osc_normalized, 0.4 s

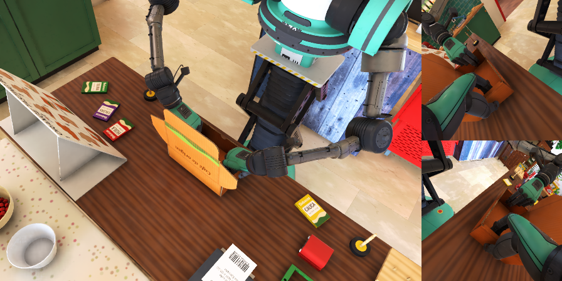R 426 -103 922, 3 -1 -100, -9 100 -1, 7, tips 17 31 125, 23 53 124, 5 54 123, -10 44 54, -22 42 50. L 435 99 925, 1 0 -100, 16 99 0, 6, tips 17 -36 124, 23 -57 125, 6 -56 123, -10 -44 55, -22 -42 50. Base. Camera 913 310 1750, -50 -34 -80, -63 78 6

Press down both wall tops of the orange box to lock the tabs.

[0.001, 0.005, -0.023, 0.000, 0.000, 0.000, 1.00, 0.000, 0.000, 0.000, 0.000, 0.000, 0.000, 0.000, 0.000, 0.000, 0.000, 0.000, 0.000, 0.000, 0.000, 0.000, 0.000, 0.000, 0.000, 0.000, 0.000, 0.000, 1.00, 0.000, 0.000, 0.000, 0.000, 0.000, 0.000, 0.000, 0.000, 0.000, 0.000, 0.000, 0.000, 0.000, 0.000, 0.000, 0.000, 0.000, 0.000]
